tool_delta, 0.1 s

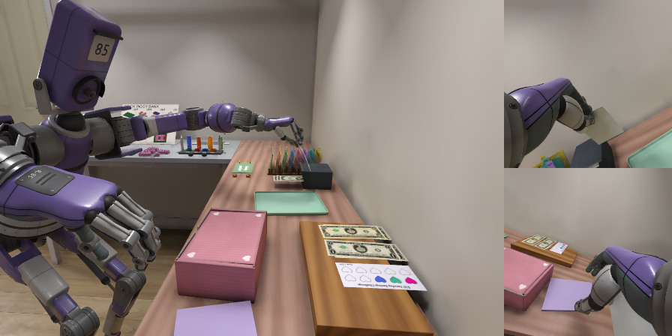R -164 197 302, 29 93 22, 95 -25 -21, 64, tips 15 8 125, 21 86 125, 4 87 126, -13 87 122. L 164 193 958, 64 77 -6, -77 64 7, 0, tips 15 -41 124, 21 -51 126, 4 -52 125, -12 -48 121. Base. Camera 1170, 0 29 96, 100 0 0

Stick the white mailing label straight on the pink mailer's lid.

R500499501500500500499t500500500i500501500m500501500r500500500 L541513488497501500500t501490497i499508497m500503499r500499500 B500500500
